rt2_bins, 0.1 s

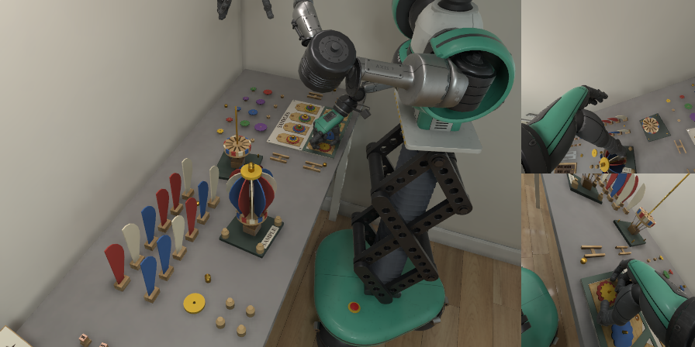R 251 -162 11, -1 5 -100, 88 48 2, 25, tips 17 19 106, 16 75 108, 6 43 73, -10 42 63, -22 40 57. L 499 -15 542, 0 0 -100, -100 0 0, 96, tips 15 12 123, 21 -106 124, 4 -106 125, -13 -107 122, -28 -104 102. Base. Camera 343 1046 975, 8 -73 -68, -99 -12 0

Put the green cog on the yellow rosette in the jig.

0 128 128 129 128 128 128 188 128 128 128 128 127 128 128 128 128 128 128 128 128 128 128 128 128 128 128 128 128 0 128 128 128 128 128 128 128 128 128 128 128 128 128 128 128 128 128 128
